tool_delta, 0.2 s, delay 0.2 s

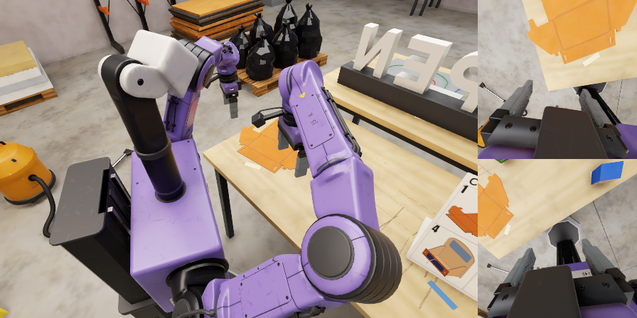R 111 469 464, 0 100 0, 28 0 -96, 94. L -64 572 858, 0 100 0, 28 0 -96, 94. Base. Camera 790, -4 71 70, 100 5 0

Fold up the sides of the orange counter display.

R500500500500500500500 L500500500 B526503639
